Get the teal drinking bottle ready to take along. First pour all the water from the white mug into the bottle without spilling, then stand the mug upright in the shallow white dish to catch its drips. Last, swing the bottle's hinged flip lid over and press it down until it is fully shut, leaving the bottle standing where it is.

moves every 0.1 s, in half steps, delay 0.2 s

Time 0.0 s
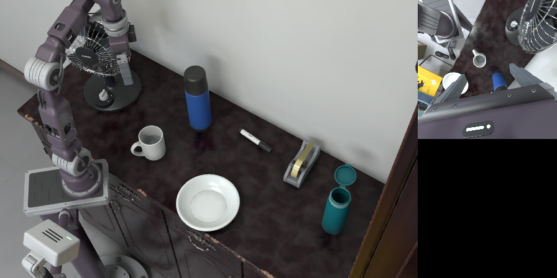C555 R423798523500600500485500599110e385749477

hold
R503504498499496498500
R508508497501490497500
R516518492502478492500
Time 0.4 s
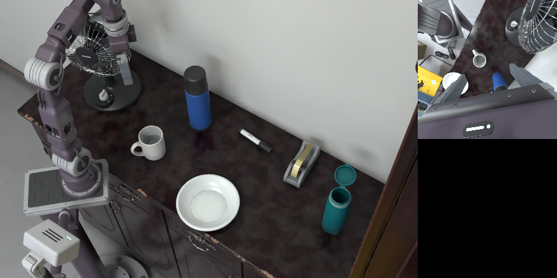C555 R423798523500600500485500599110e385749477

R525530488504464485500
R534540487507452481500
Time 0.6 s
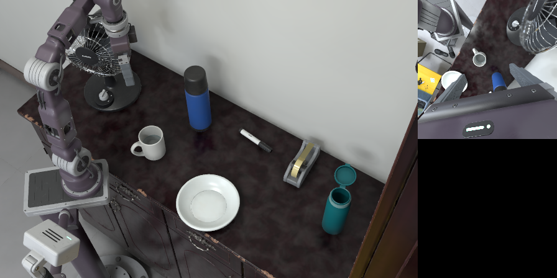C555 R424799523501600500481500598110e384749477

R540546485510442479500
R540548485513438477500
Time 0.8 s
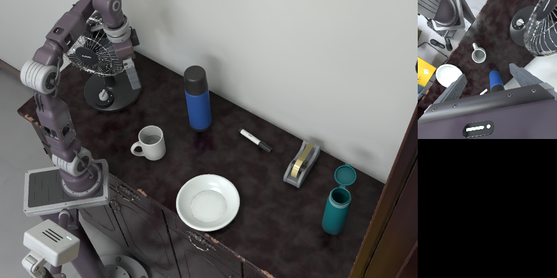C555 R427803521507600502467500595110e383749475

R539550486516436477500
R535550488517436479500
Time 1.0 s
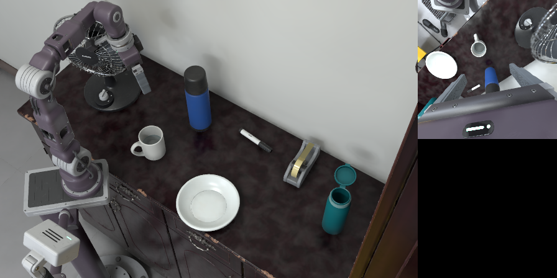C555 R431808520512599508449500586110e381749471

R534550489519438482500
R532550490520436484500
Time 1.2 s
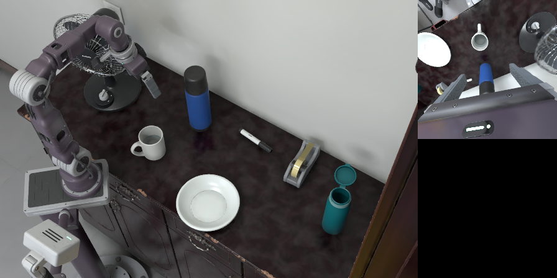C555 R435813518517597517431499572110e378749466

R529548493523438487500
R526550492524436489500
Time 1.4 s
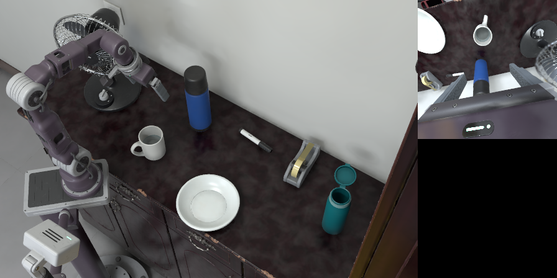C555 R438818517517595527417499556110e376749463

R522552490523436492500
R519550489523436494500
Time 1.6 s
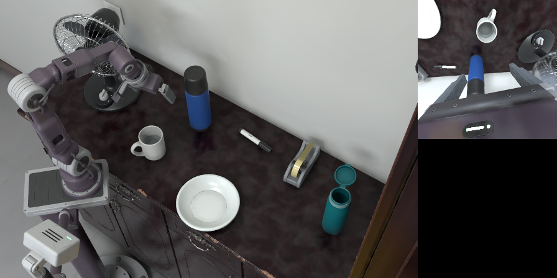C555 R441823517514591539407499536110e377749462

R519548492525436498500
R520546494526436499500
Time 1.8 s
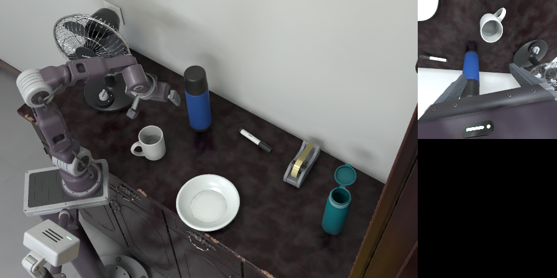C555 R443828516506587548401499515110e381749465

R519548492527434501500
R513550491528434505500
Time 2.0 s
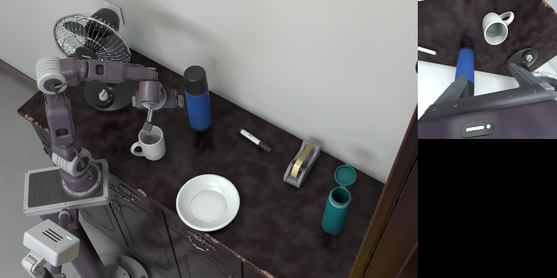C555 R444833515495583556400498493110e390750475

R509550489526436509500
R505550487522436512500
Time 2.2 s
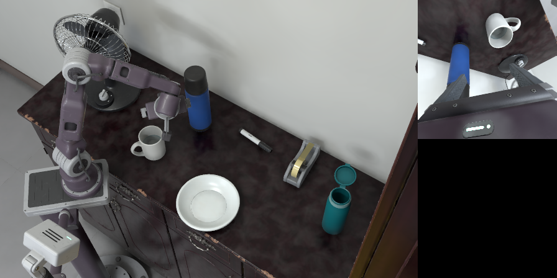C555 R446837514485579560403499477110e403754486

R503550486522436514500
R500550486519436518500e606582493
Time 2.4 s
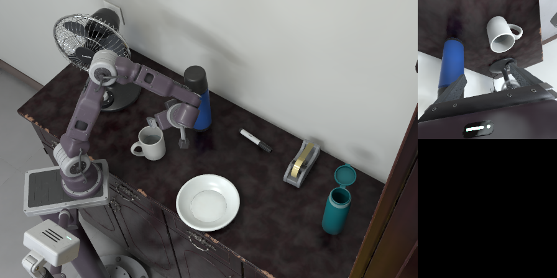C555 R447843513465571561413499451110e418761490

R497550485518438519500e594582478
R497548485515438519500e583582476
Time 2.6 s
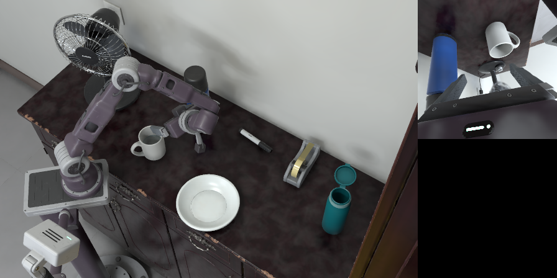C555 R447848512448564556426499432110e431769491

R494548484513438520500e573586483
R491542487511446519500e558580490
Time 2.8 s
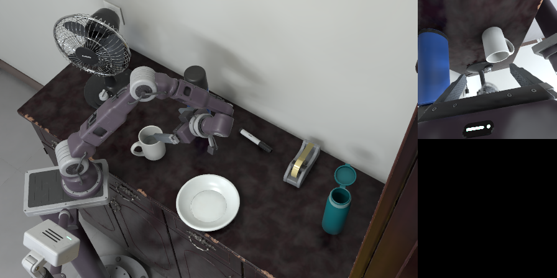C555 R447853510432557547443499418110e440777489

R489536491507454517500e543568495
R489528495503466512500e528548498
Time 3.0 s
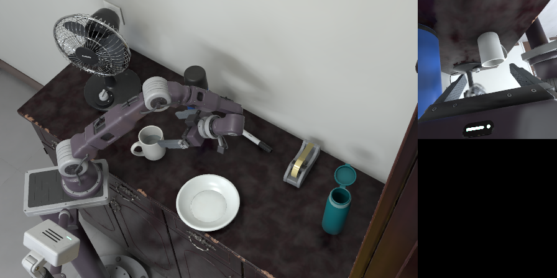C555 R446857508420550533462500408110e448786487

R491518497502478506500e516530502
R493510497501488504500e507514503
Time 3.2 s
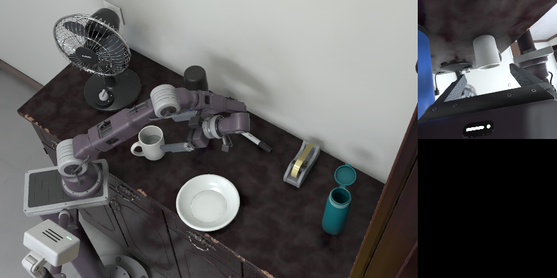C555 R446860508414545524473500404110e453793487

hold
R500502500500500500500
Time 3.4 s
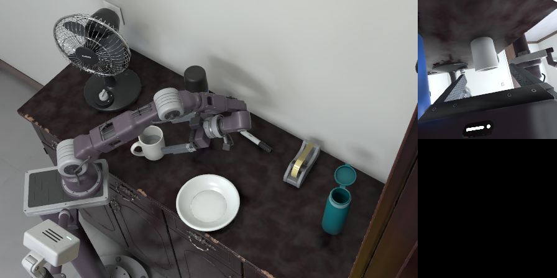C555 R444862507411542516482500402110e455797487

hold
hold
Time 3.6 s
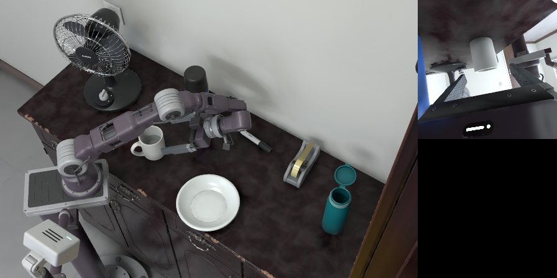C555 R444862507410542515484500401110e455798487

R494506502
R486516504e500498493
R473530506e503500483
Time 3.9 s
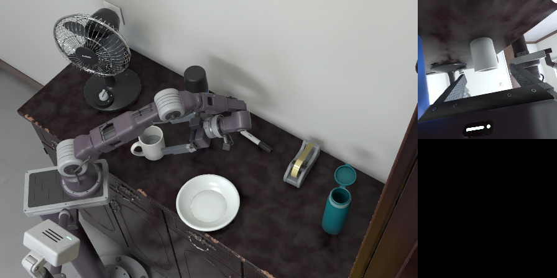C555 R444862507411542515483500401110e455798487

R462542508e505502479
R453548510e504502488
